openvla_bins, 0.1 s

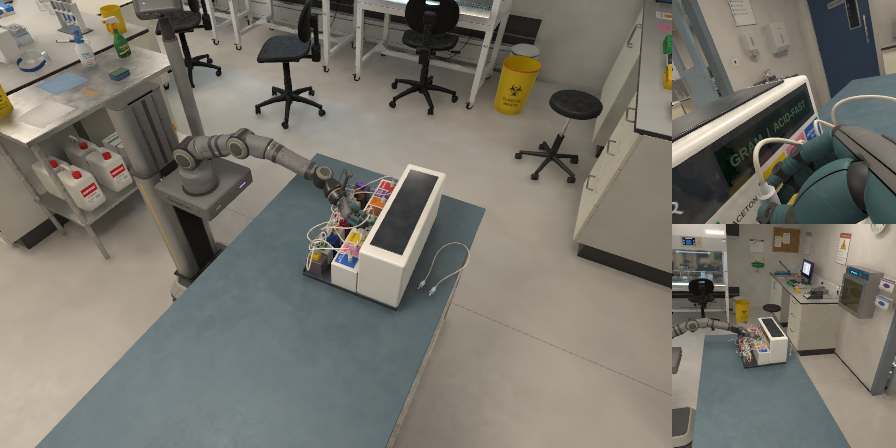R 101 -8 1324, 88 46 15, -23 67 -70, 8, tips 13 29 104, 20 49 105, 6 49 105. Base. Camera 1977, -1 -69 -72

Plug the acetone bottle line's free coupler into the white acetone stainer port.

128 129 129 129 128 128 0 128 128 128 128 128 128 128 128 128 128 128 128
